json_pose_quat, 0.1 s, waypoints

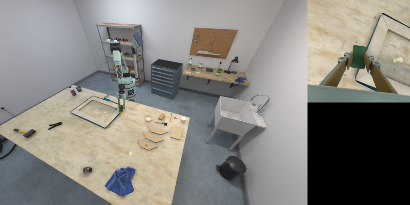R 604 -315 1036, 21 -26 -94, -63 -77 7, 46. Base. Camera 1863 -490 2171, -65 38 -66, 50 86 0
{"arm": {"position": [0.604, -0.315, 1.036], "rotation": [0.089, 0.930, -0.327, 0.144], "gripper": 0.046}, "base": [0.000, 0.000, 0.000]}

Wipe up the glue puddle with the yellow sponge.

{"arm": {"position": [0.578, -0.349, 1.032], "rotation": [0.119, 0.899, -0.396, 0.146], "gripper": 0.045}, "base": [0.000, 0.000, 0.001]}
